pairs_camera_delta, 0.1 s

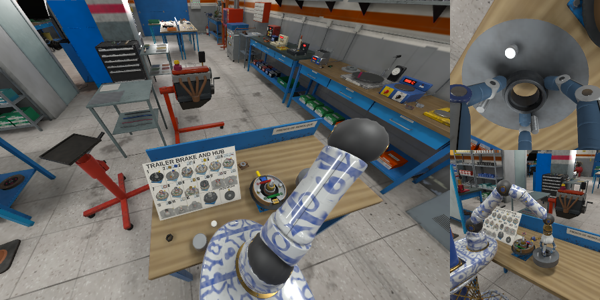R 473 153 755, 1 70 72, -45 -64 62, 56, tips 0 -36 146, 31 19 146, -31 18 146. Base. Head -15 46. Camera 1616, 0 -70 -72

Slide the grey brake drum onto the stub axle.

position x=-39 y=-26 z=-34 rotation rx=+0.0 ry=+1.8 rz=+1.8 grip=-15 thumb thumb_x=+0 thumb_y=+36 thumb_z=-16 index index_x=-40 index_y=-26 index_z=-26 middle middle_x=+40 middle_y=-24 middle_z=-25 | base forward=+0 left=+0 turn_left=+0.0
